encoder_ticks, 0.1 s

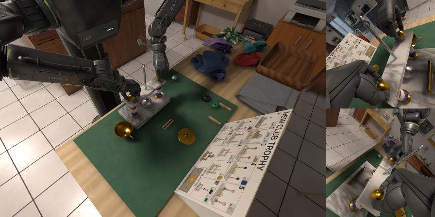R joints 113 43 -133 120 115 -27 -35, 404 -84 178, 0 -2 -100, 4 100 -2, 10, tips 13 23 104, 13 56 105, 5 36 55, -8 33 51, -17 33 46. L joints 118 39 -137 137 40 -42 85, 400 86 180, -2 2 -100, -81 59 2, 10, tips 14 -24 104, 12 -58 105, 6 -36 54, -8 -34 49, -18 -34 45. Torso joints 769. Base. Camera 777 -321 657, -39 47 -79, 74 67 3
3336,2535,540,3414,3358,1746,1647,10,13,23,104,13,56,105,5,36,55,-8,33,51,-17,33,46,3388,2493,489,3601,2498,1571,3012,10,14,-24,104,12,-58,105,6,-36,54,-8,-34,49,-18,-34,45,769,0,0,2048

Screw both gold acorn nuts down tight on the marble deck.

3474,2445,362,3486,3030,1944,2180,0,15,42,98,16,38,99,5,36,55,-8,33,49,-17,33,44,3418,2518,446,3558,2585,1752,2745,0,14,-40,99,15,-38,98,6,-37,53,-8,-34,48,-18,-35,44,768,0,0,2048
